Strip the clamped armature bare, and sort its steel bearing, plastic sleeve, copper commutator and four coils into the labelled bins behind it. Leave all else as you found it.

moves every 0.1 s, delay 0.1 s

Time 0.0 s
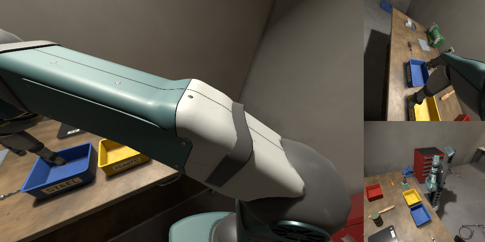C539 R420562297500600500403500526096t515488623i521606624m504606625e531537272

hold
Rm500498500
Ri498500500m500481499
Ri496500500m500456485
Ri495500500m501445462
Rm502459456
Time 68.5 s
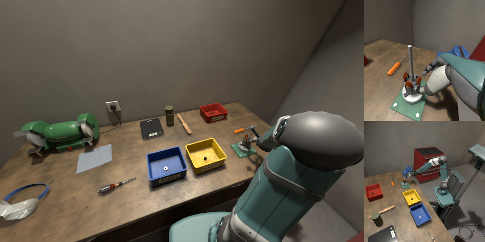C539 R612644382482582555596501529020t515522625i515572625m506543574e558540291

hold
hold
hold
Rt500506500i500495500
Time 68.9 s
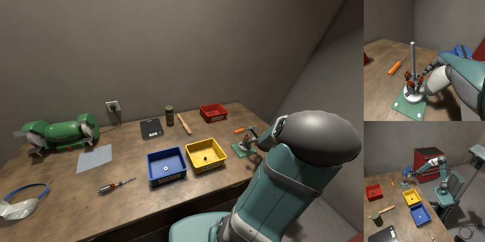C539 R612645383482582555595501530020t515522625i515572625m506543574e559541292

hold
Rt500506500i500495500
Rt500505500i500495500
Rt500505500i500495500
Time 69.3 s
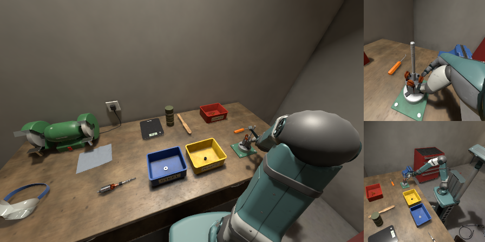C539 R612645383482582555595501530010t515529625i515566626m506543574e559541292

Rt500505500i500494500
Rt500501500i500494500
Rt501510497i501490497
Rt503530487i505472487m500500498
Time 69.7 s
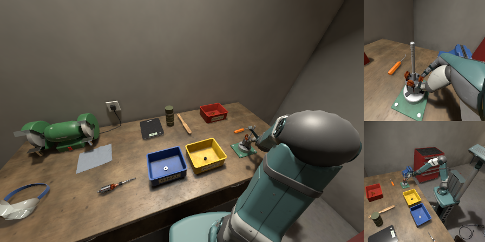C539 R612645383482582555595501530006t515531625i515562626m506543574e559541292

Rt507545474i510458473m500500497
Rt508549469i511455468m500500497
Ri510454467m500500497
Rm500500497
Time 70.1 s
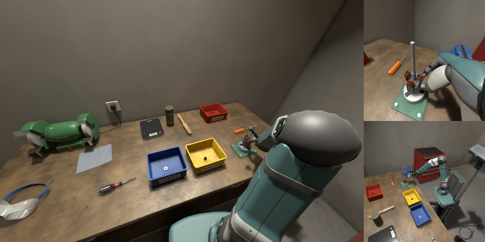C539 R612646383482582555595501530003t515534624i515561625m506544571e559541292

Rm500500497
Rm500500497
R501496501
R501490501m500500497
R501480500
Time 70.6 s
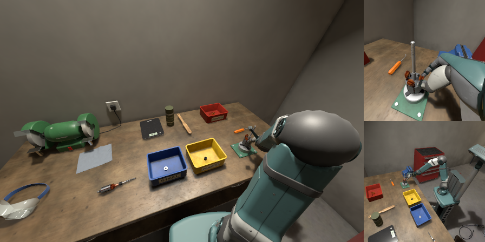C540 R611645383482582555595501530003t515535624i515562625m506544567e559541292

R500470500m500500497
R499467499
R496470498500499499500t509544472i512451466m500501498
R487476497500497499500
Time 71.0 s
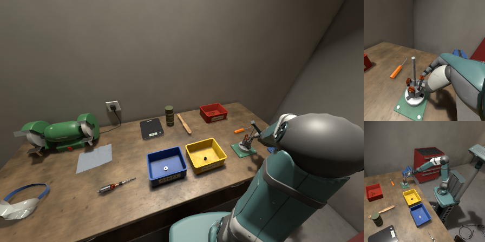C539 R611634383482582555595501530002t514538623i515565625m507544564e554538284

R472481496500494499500
R462484503500491498500
R458487517500488498500t507542473i512449465
R461489533500487498500
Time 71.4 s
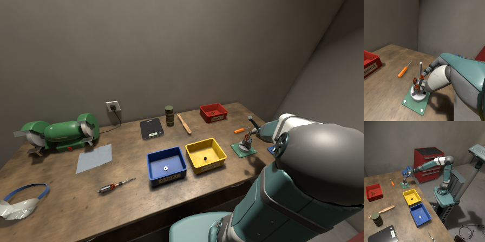C539 R599625383479582553592498539002t516538623i515565625m507545563e548537278

R467491545500487497500
R473493551500487496500
R478494553500488496500
R482495555501490496500
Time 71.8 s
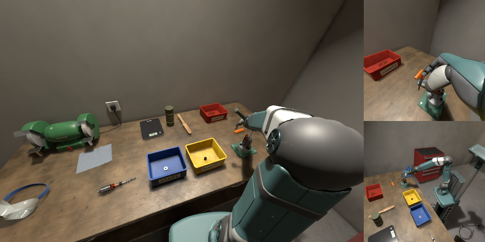C539 R586622401474584548583494556002t516538623i515565625m507545563e550539288

R484496556502490495500
R486498557502490494500
R488500556501491494500
R489502556502492495500
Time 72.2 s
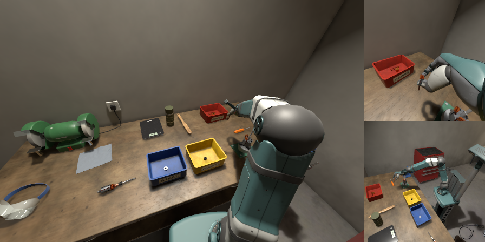C539 R580620424473585545573487568002t516538623i515565625m507545563e553545305

R490503557502493495500
R490505557502493495500
R491506556502493495500
R490509556502494496500
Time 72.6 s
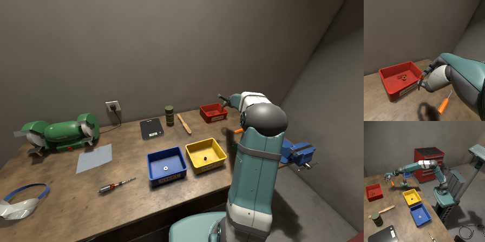C539 R576621445475587543565482574002t516538623i515565625m507545563e554553318

R490512555502495496500t506542474
R489515553502495497500
R488517551502495497500
R488518544502496498500
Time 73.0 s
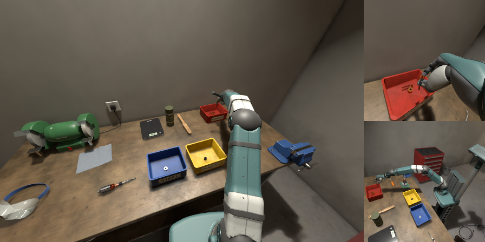C539 R571626468476587542557477579002t515538623i515565625m507545563e555571336

R490517534502497499500
R494512520
R497506508501499500500
hold
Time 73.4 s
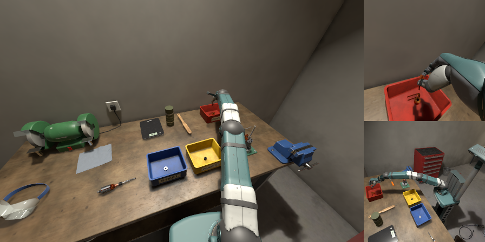C540 R567632483476587542552475581002t515538623i515565625m507545563e554594348

hold
hold
R500511500
R500523500
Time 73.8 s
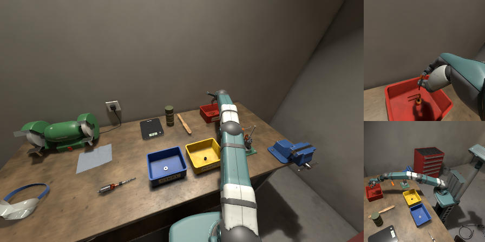C539 R567633483476587543552475581002t515538623i515565625m507545563e554594349

R500535500500500500500
R501542500
R501541500
R500536500t505533483i509457477
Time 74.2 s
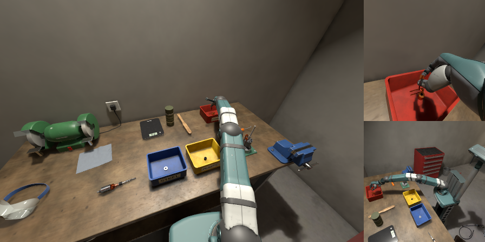C539 R567646483476587543552475581002t515538623i515565625m507545563e554597349

R500527500t501512496i502484495
R500518500t500499500i500501500
R500509500t500499499i500505500
Rt500497499i500506500
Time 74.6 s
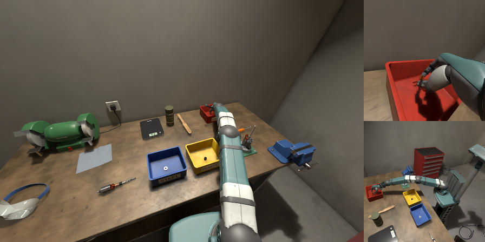C539 R567659483476587543552475581005t514535624i515566626m507545563e555603351

Rt500487500i500510500m500499505
Rt500487501i500507500m500498507
Rt500491501i500501500m500499509
Ri500497500
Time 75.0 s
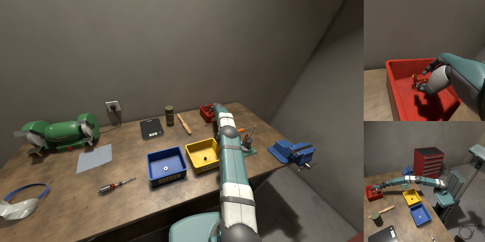C539 R567659483476587543552475581020t514524624i515575626m507543568e555603351

Rt501499501m500501504
Ri500498500
R500499500m500500502
R500489500
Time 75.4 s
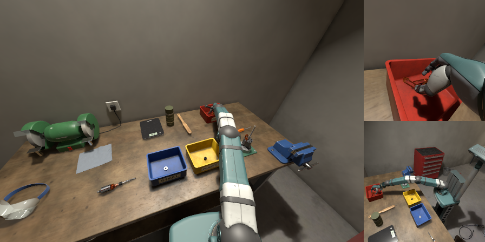C539 R567659483476587543552475581021t515522625i515572626m507544573e555603351

R500477500t500501500i500499500
R500464499500499499500
R501455497499498498500
R502453489499497495500
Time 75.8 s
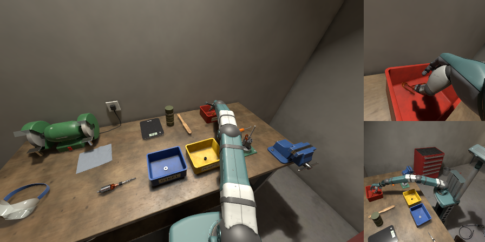C539 R567650483476587543552474582020t515522625i515571626m507543574e555599350

R504455478499496492500
R507462466498494489500
R509471458497493487500
R510481455496493486500
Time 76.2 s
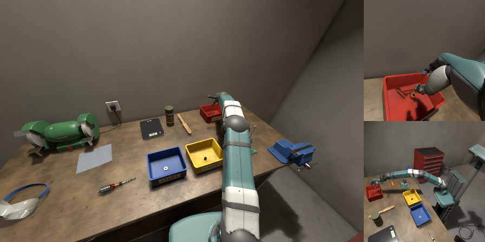C539 R569630472486591539542470586019t515523625i515571626m507543574e554573338

R510487454496492485500
R509493457496491484500
R508496461495491484500
R507498464495491485500
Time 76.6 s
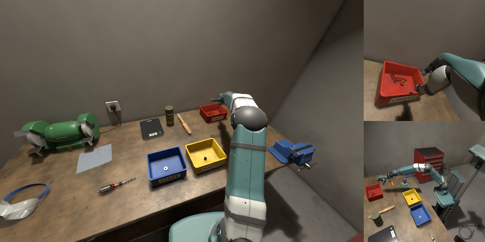C539 R574625453502594534523466591019t515523625i515571626m507543574e554558324

R507500466495491485500
R508501466496491484500
R508502467495491484500
R507502467495491485500
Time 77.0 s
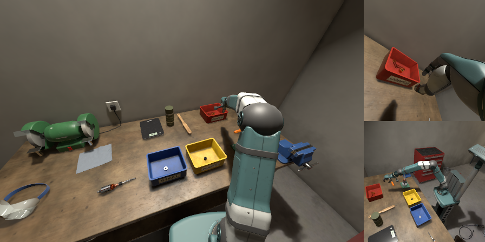C539 R578625438520593531503468595019t515523625i515571626m507543574e553550313

R507503468495491485500
R508504466495491485500
R509505464495491485500
R510506461495492485500
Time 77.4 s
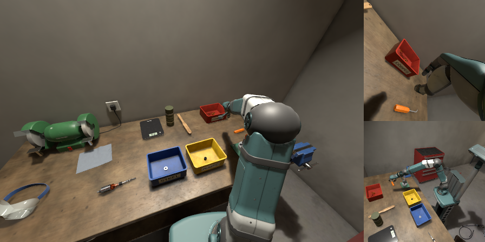C539 R582626423537588528484476596019t515523625i515571626m507543574e551544303

R512508459495492485500
R514511455495493485500
R515513453494494486500
R517515452495497488500
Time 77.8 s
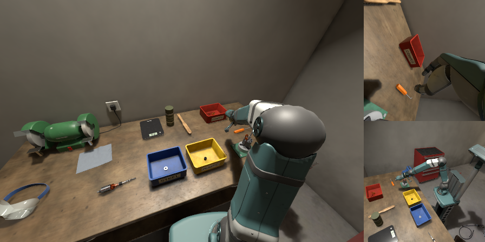C539 R586629407552581528470486594019t515523625i515571626m507543574e550541295

R519517454496499490500
R520518464496500492500
R519518475496501494500
R518517489498502497500
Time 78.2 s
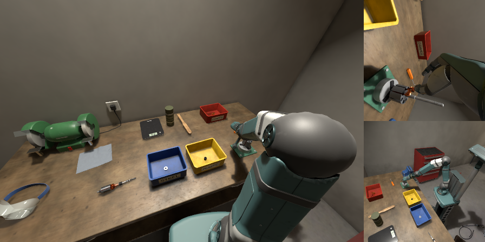C539 R594636389563573525465497594019t515523625i515571626m507543574e550538287

R517516498499503499500
R514514503
R511510503500502500500
R509508502
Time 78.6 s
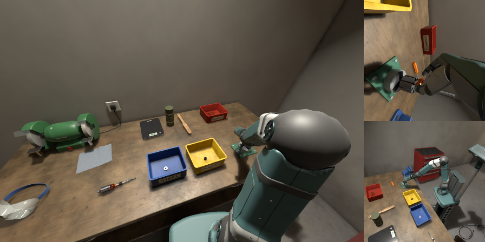C539 R601643386566572522468500595019t515523625i515571626m507543574e553540291

R506506501500501500500
R504504501
hold
R500500500
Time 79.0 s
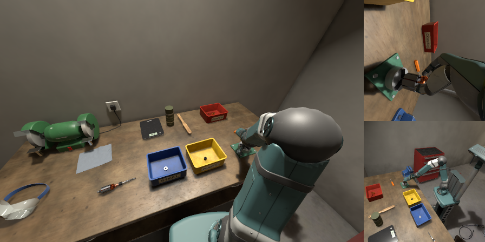C539 R604646387566572521470500595019t515523625i515571626m507543574e555541294

Rt500505500i500495500
Ri500494500
Rt500506500i500494500
Rt500505500i500494500
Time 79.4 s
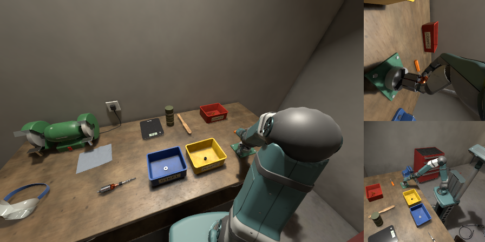C539 R603646387566572521470500595012t515527625i515566626m507543574e555541294

Rt500505500i501494500
Rt500505500i501494500
Rt500505500i500499500
Rt502517494i503481493m500500499
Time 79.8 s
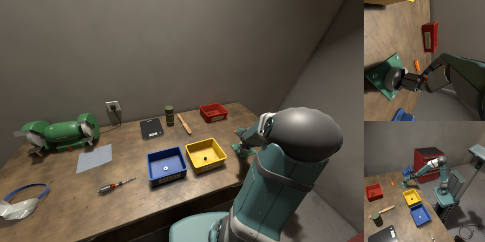C539 R603646387566572521470500595007t515531625i516563626m507543574e555541294

Rt504535483i507464481m500500497
Rt507548469i511452466
Rm500500497
Rt507548469i511453466m500500497
Rt507547470m500500497
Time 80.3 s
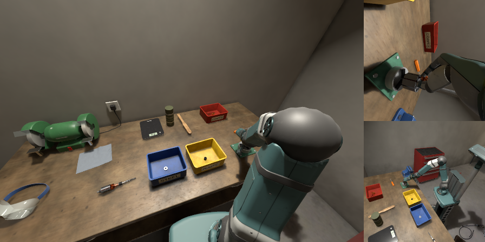C539 R603646387566572521470500595003t515534624i516561625m507543571e555541295

Rm500500497
hold
R500499501m500500497
R500493501
R500486501m500500497
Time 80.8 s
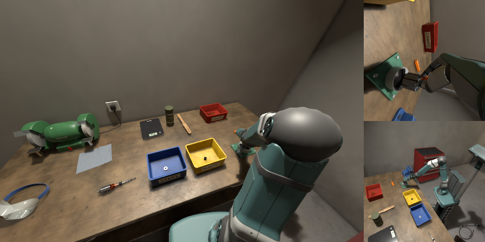C539 R603646387566572521470500595003t515534624i516562625m507544567e554541294

R500476501
R499470500t506545471i511451466m500501498
R499470500
R498475503i512449465m500501498
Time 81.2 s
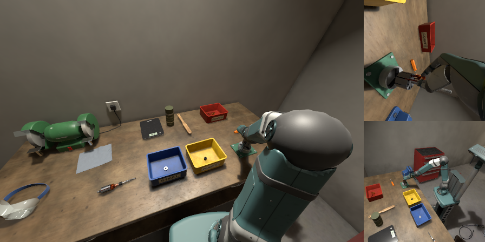C539 R603638387566572521470500595002t516536623i516563626m507544564e552539289

R494483513501499501500
R490490525502498502500t506542473i512448464
R485496537503498504500
R481498545504498505500
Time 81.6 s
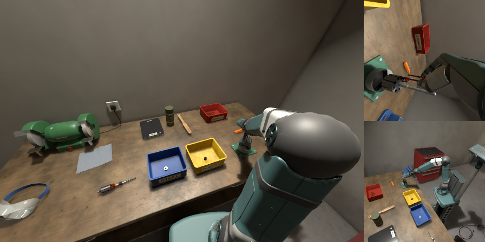C539 R600629395564573524468497595002t516537623i515564626m507545562e551539290

R479499549505498506500
R478500550506500508500
R478501550507501510500
R478502550508502511500
